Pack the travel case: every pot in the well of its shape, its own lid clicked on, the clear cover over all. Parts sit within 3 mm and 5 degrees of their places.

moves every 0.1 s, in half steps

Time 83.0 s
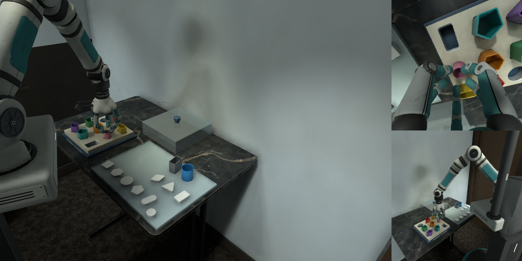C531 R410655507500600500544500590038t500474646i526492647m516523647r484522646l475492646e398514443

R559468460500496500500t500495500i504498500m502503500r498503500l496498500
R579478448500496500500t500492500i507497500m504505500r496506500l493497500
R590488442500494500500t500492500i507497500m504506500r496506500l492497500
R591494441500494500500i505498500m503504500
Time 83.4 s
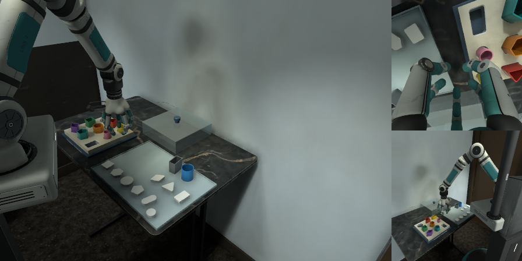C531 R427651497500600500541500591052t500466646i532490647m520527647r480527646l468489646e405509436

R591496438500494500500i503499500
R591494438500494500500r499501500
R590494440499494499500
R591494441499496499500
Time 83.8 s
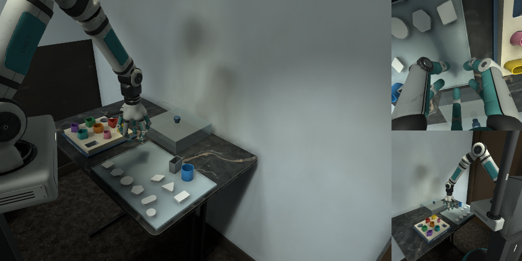C531 R446650484499600500537500593055t500464646i534489647m521529647r479529647l466489646e414508430

R590496440499494499500
R591496438500494497500
R591494438500494497500
R591494441500496500500
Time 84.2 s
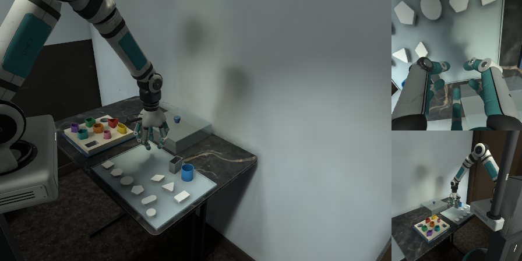C531 R466649472500600500533500594055t500464646i534489647m521529647r479529647l466489646e423507423

R591496441500494500500
R590496440499494499500
R588496441499494499500
R586498444
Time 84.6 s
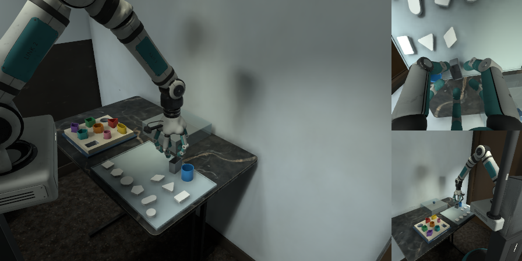C531 R486649459499600500529500596055t500464646i534489647m521529647r479529647l466489646e432510418

R576504448500496497500
R563512455500496497500
R544522470500496500500
R527528481
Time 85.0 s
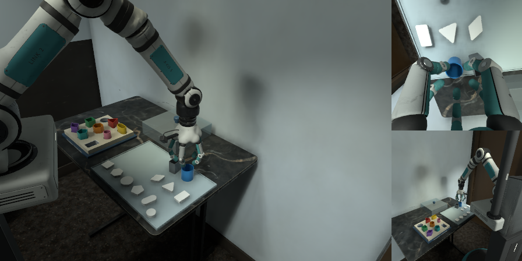C531 R498653452499600500526500597055t500464646i534489647m521529647r479529647l466489646e440514415

R511524491
R501516496500500497500
R499508499
hold
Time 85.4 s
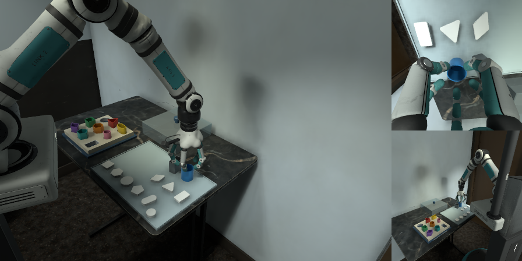C531 R499656451500600500526500597055t500464646i534489647m521529647r479529647l466489646e442516416

hold
hold
R499506496
R499516496
R500526497
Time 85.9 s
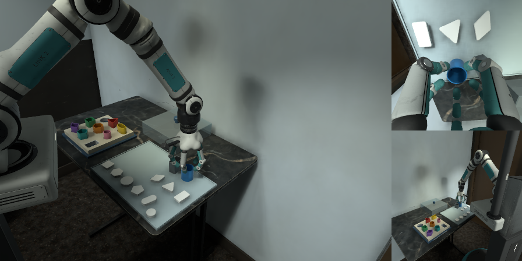C531 R499659451500600500526500597055t500464646i534489647m521529647r479529647l466489646e443517416

R500528497t500501500i498501500m499498500r501499500l501501500
R499520499t500504500i495502500m497496500r503496500l504502500
R499512499m497496500
Rt500504500i495501500m497496500r503496500l504501500
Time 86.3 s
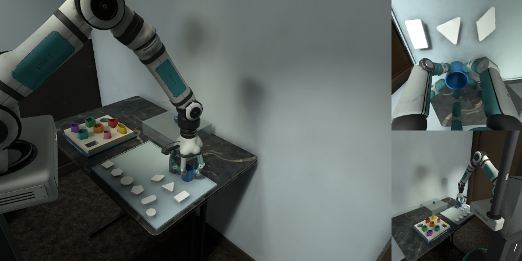C531 R499663451500600500526500597047t500468646i530490647m518525647r481525647l469490646e445520417

R500500497t500504500i495501500m497496500r503496500l504501500
Rt500504500i499500500m497495500r501500500l504501500
R500494497t500501500i497501499m498497499r502497499l502501499
R499476499t500504498i492503496m495493496r505493496l507502497
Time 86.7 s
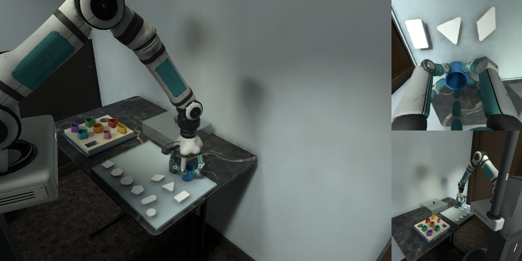C531 R499662451500600500526500597045t500469647i529490647m518524648r482525647l470491647e445520417

R499454499t500508496i486505494m491489493r508488494l512504494
R493434501t500510496i486505494m491488493r509488494l513504494
R485430510t500509496m492489494
R468440527
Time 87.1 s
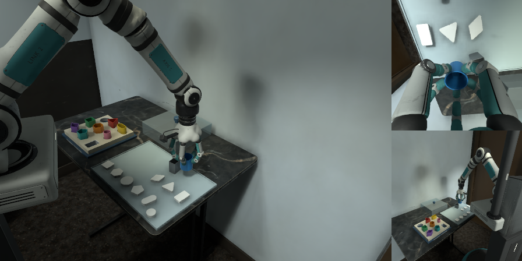C531 R497649453501600500526500597042t500470646i528491646m517523646r483523646l471490646e439513415

R450454546
R434472559
R426486567
R420494570
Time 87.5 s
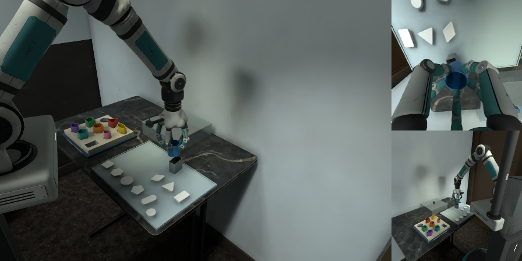C531 R482645466501600500526500597042t500470646i528491646m517523646r483523646l471491646e430509418

R419496572
R422496572
R422496572
R422498572
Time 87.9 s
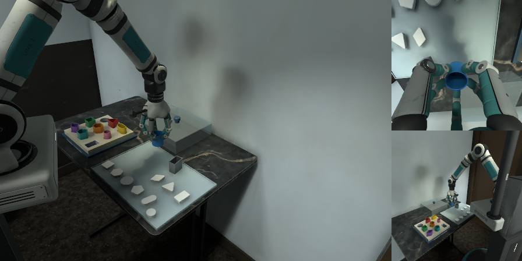C531 R465644482501600500526500597042t500470646i528491646m517523646r483523646l471491646e423508425

R420498570
R420496570
R420496570
R422498572
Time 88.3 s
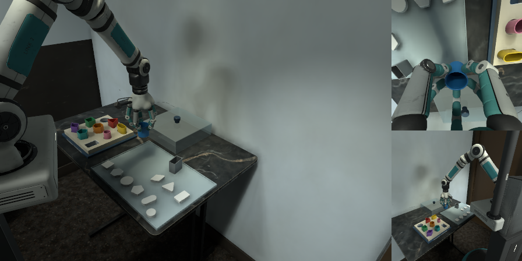C531 R448644498501600499526500597042t500470646i528491646m517523646r483523646l471491646e415510432

R422498569
R420496570
R420496570
R422496572
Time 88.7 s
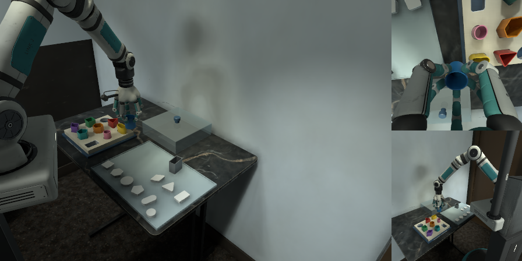C531 R431644514501600500526500597042t500470646i528491646m517523646r483523646l471491646e408513439

R422498572
R422498572
R420496570
R420496570
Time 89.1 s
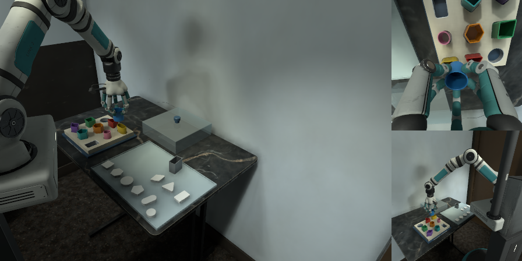C531 R415644529501600500526500597042t500470646i528491646m517523646r483523646l471491646e401519447

R420498570
R423502567
R429508564
R438520554
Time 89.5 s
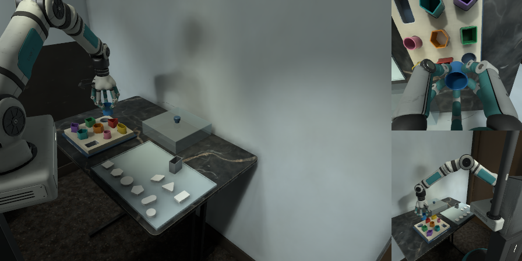C531 R399645544501600500526500597042t500470646i528491646m517523646r483523646l471491646e394528455

R451532542
R471538524
R487538510
R496528501
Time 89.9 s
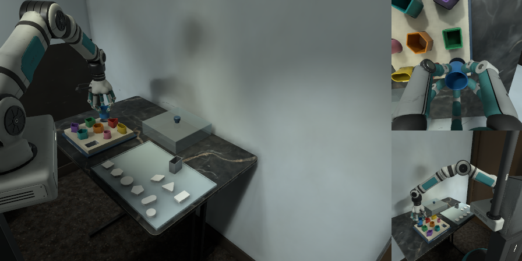C531 R393654549500600500526500597042t500470646i528491646m517523646r483523646l471491646e390538461

R499518499
hold
R500502497
hold
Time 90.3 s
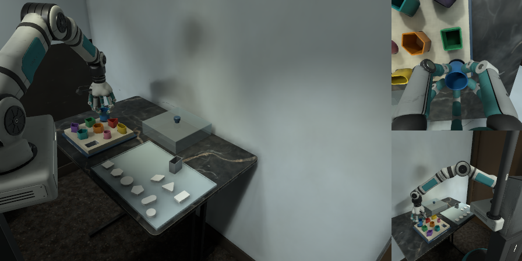C531 R393656549500600500526500597042t500470646i528491646m517523646r483523646l471491646e390539462

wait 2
R499498499
R499502499
R499506499499500501500
R499508499
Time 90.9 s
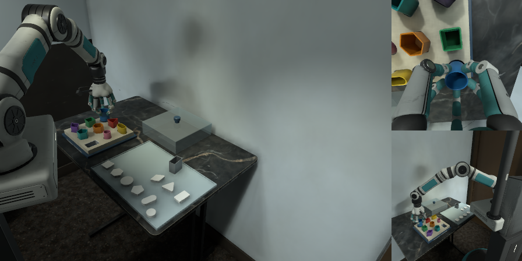C531 R393657549500600499526501597042t500470646i528491646m517523646r483523646l471491646e391540462

R499508499
R499508499
R500508497
R500508497
